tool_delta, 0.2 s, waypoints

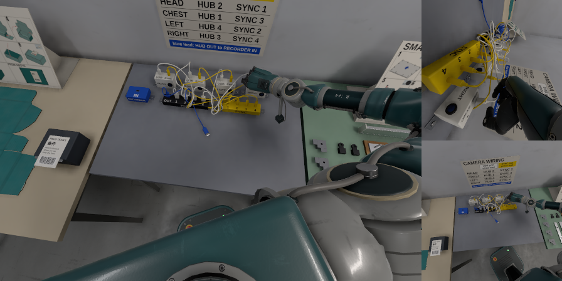R 178 572 532, 11 53 84, -99 0 13, 12, tips 18 28 106, 17 66 108, 6 44 74, -10 41 66, -21 39 60. Base. Head -18 65. Camera 674, 0 91 41, 100 0 0

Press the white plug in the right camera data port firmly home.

R499502500500500500501t499500501i500500500m500500500r500500500l500500500 B500500500
